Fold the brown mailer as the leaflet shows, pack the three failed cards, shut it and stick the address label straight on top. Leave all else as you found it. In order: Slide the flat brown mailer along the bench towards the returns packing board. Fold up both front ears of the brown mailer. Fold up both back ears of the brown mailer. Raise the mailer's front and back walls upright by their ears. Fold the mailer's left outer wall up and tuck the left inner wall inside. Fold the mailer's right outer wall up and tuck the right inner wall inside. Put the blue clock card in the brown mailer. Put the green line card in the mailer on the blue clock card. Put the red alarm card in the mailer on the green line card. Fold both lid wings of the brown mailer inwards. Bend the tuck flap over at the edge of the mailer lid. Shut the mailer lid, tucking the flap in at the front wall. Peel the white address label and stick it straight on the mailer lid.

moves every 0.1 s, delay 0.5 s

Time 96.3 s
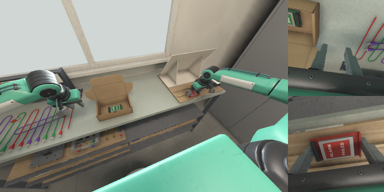C545 R600633388493598518406500465094e650561298 L415603333489594533405500470035e350558255 E480545

R433492482
R432496482499500500500e469487534
R431497483e463484536
R432497483500501501500e459485535
R432496482500501501500e458489533
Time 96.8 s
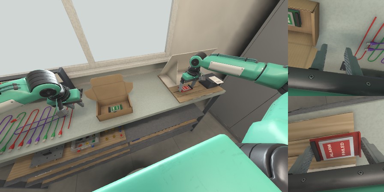C545 R576617382500600501406501466094e642554312 L415603333489594533405500470035e350558255 E480545

R432496482e452490533
R433497483e447491532
R434497483e445492529
R435497482500501501500e444493525
R436499481e442496522
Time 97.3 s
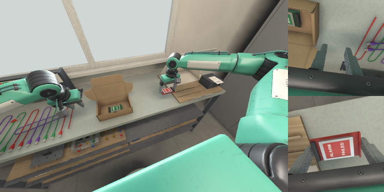C545 R541615374501600500405501467094e625547330 L415603333489594533405500470035e350558255 E480545

R438500481e442497518
R439500482e441499515
R441501483500501501500e442500511
R443505485e443504508
R445508487e444507505
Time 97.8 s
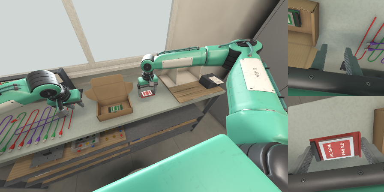C545 R506615366501600500405501468094e598542345 L415604333489594533405500470035e351558255 E480545

R449511489e447509502
R455515490e452512500
R465522492e461516499
R476528495
R488529497
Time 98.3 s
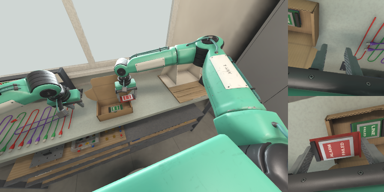C545 R474617358500600500405500469094e568541353 L415604333489594533405500470035e351558255 E480545

R495525498
R499517499
R501510499500500500500
R501504500
hold
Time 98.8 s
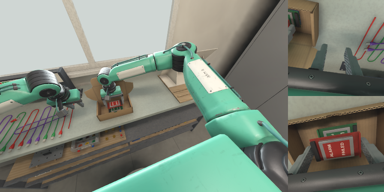C545 R455627354500600500405500469094e546547353 L415603333489594533405500470035e351558255 E480545

hold
hold
hold
hold
R503499499
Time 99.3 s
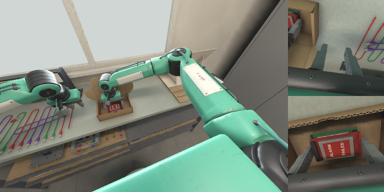C545 R454635354500600500405500469094e544552353 L415603333489594533405500470035e351558255 E480545

hold
R502499500
hold
hold
R501499499500500500512
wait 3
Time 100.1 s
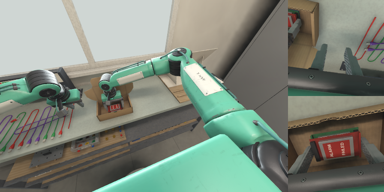C545 R454635354500600500405500469094e544552354 L415603333489594533405500470035e351558255 E480545

R502496499 L501498500500502500500
R505479500500499500500e506489500 L503495504497510501500
R510461501500497500494e511477499 L504492508495518502500
R515452502500492500500 L506490510494523502500
R519455501500485500494 L505490510493524502500
R521457502500479500500 L505489510493524502500
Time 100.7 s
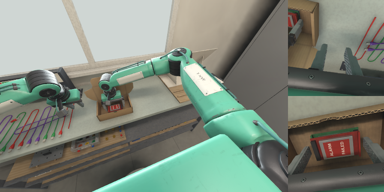C545 R454635354500600500405500469106e544552354 L415603333489594533405500470035e351558255 E480545

R523461503500474500494 L505490510493523502500
R524464505500472500500e525485498 L504490510493523502500
R525467507500472500494 L504489510494524503500
R524473510500472500500 L504489509494524503500
R523478514500472500494 L504490509493524502500e510493516
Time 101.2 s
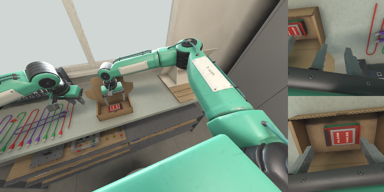C545 R460617355500600500409500458094e551542353 L416600337496596527400496500035e353556258 E480545

R522482516500472500500 L503490510493524502500
R522483517501472500494 L503490510494523502500
R521485518501472500500 L502491510495523501500
R518486518500472501494e516501498 L501493512496523500500
R511492520500473504500 L500497516500523497500
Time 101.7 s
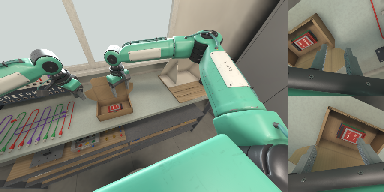C545 R471600358500600500440500420082e565536352 L418595342501599515410494542035e357553265 E480545

R504496522500475508494 L497500519503522494500
R497501522499477511500 L496503520505520491500
R493503521499479512494 L496505520505518491500
R492505516499483510500 L497503515504514493500e501509502
R495503510500489506494 L498502510503510495500e502504503
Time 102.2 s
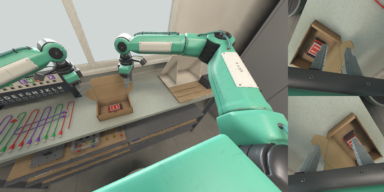C545 R482591367499600500486500401064e575536351 L419591348503600503436499577035e362551273 E480545

R498500504500495503500 L499500504502505497500
R500499500500498501494
hold
R501499499501500500496
hold
